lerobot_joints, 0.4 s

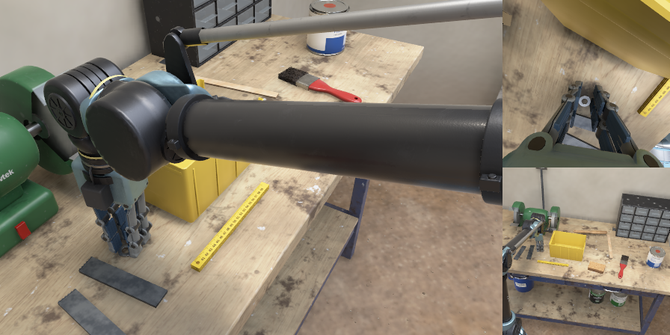R joints -40 6 108 0 89 72, 700 374 21, 0 0 -100, -53 -85 0, 23. Camera 201 296 552, 74 -18 -64, -24 -97 -1
{"j1.pos": -40.4, "j2.pos": 6.5, "j3.pos": 107.5, "j4.pos": -0.5, "j5.pos": 89.5, "j6.pos": 72.3, "grip.pos": 20}

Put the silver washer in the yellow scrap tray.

{"j1.pos": -40.2, "j2.pos": 4.8, "j3.pos": 99.5, "j4.pos": -0.4, "j5.pos": 89.6, "j6.pos": 72.1, "grip.pos": 18}
